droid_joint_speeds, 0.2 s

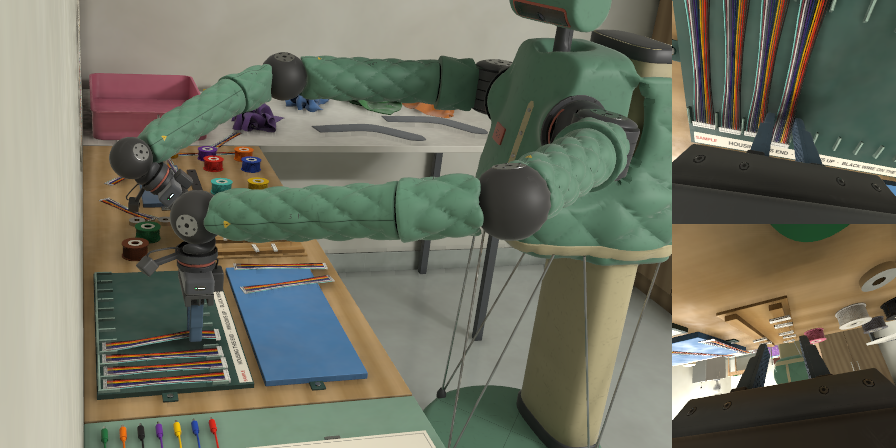R joints 91 14 -106 58 -46 113 -134, 837 -35 847, -77 1 -64, -1 -100 0, 43. L joints 96 47 -108 79 96 -78 31, 913 404 816, 0 0 -100, 0 -100 0, 26. Torso joints 553. Base. Camera 1077 1688 1545, -28 -89 -37, -96 26 9

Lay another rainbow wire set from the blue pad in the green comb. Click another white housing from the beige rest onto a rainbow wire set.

[0.00, 0.00, 0.00, 0.00, 0.00, 0.00, 0.00, 0.61, 0.00, 0.00, 0.00, 0.00, 0.00, 0.00, 0.00, 0.99, 0.000, 0.000, 0.000, 0.00]
